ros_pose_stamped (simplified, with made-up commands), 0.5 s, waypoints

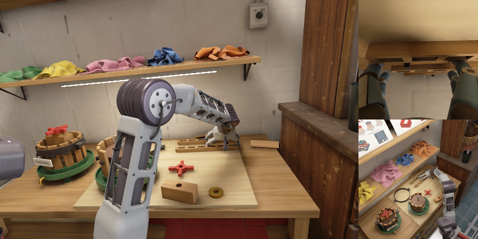R 874 -298 35, 71 3 -70, -2 100 2, 126, tips 19 -73 147, 18 73 146, -18 73 147, -18 -73 146. Base. Camera -54 -240 458, 94 14 -31, 11 -99 -11
pose: {position: {x: 0.8740, y: -0.2980, z: 0.0354}, orientation: {x: -0.009, y: 0.922, z: 0.012, w: 0.386}}
gripper: {position: 0.1261}
thumb: {thumb_x: 0.0187, thumb_y: -0.0729, thumb_z: 0.1466}
index: {index_x: 0.0184, index_y: 0.0731, index_z: 0.1463}
middle: {middle_x: -0.0184, middle_y: 0.0727, middle_z: 0.1468}
ring: {ring_x: -0.0184, ring_y: -0.0728, ring_z: 0.1465}
base: {forward: 0.0000, left: 0.0000, turn_left: 0.000}

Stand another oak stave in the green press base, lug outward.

pose: {position: {x: 0.8737, y: -0.2976, z: 0.0341}, orientation: {x: -0.012, y: 0.922, z: 0.010, w: 0.387}}
gripper: {position: 0.1083}
thumb: {thumb_x: 0.0187, thumb_y: -0.0673, thumb_z: 0.1480}
index: {index_x: 0.0184, index_y: 0.0596, index_z: 0.1480}
middle: {middle_x: -0.0184, middle_y: 0.0606, middle_z: 0.1486}
ring: {ring_x: -0.0184, ring_y: -0.0596, ring_z: 0.1482}
base: {forward: 0.0000, left: 0.0006, turn_left: 0.000}
